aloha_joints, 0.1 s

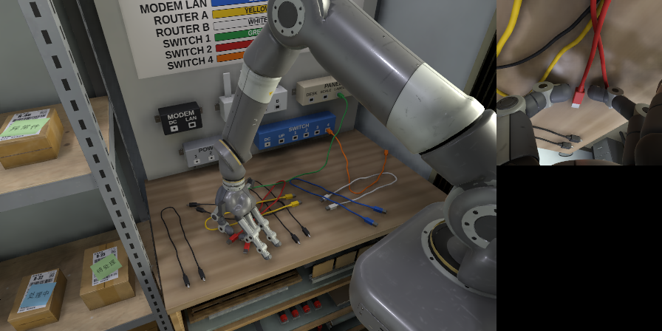R joints -12 53 1 103 4 34 150, 542 147 5, -12 11 -99, -92 -38 7, 21, tips 0 -23 158, 30 122 160, 0 22 161, -30 125 157. Torso joints 884. Base. Camera 2 438 711, 68 -44 -59, -56 -82 -4
[-0.203, 0.923, 0.026, 1.802, 0.067, 0.602, 2.625, 0.14, 0.000, -0.023, 0.158, 0.030, 0.122, 0.160, 0.000, 0.022, 0.161, -0.030, 0.125, 0.157, 0.884, 0.000, 0.000, 0.000]

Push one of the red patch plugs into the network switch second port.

[-0.204, 0.924, 0.026, 1.804, 0.070, 0.597, 2.628, 0.08, 0.000, -0.019, 0.157, 0.030, 0.125, 0.157, 0.000, 0.016, 0.160, -0.030, 0.124, 0.157, 0.884, 0.000, 0.000, 0.000]
